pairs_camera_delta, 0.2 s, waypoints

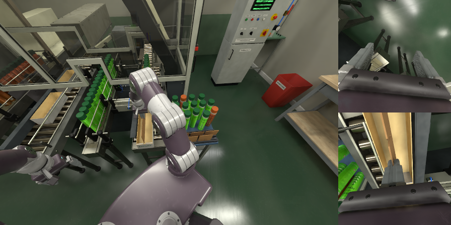R -196 30 844, -1 58 82, -100 8 -6, 2. L -483 285 536, 0 62 79, -71 56 -44, 94. Base. Head -45 52. Camera 907, 0 -61 -79

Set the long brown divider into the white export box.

R: position x=+0 y=+10 z=+12 rotation rx=+0.1 ry=-0.1 rz=+0.0 grip=-2 | L: position x=+0 y=+0 z=+0 | base forward=+0 left=+0 turn_left=+0.0
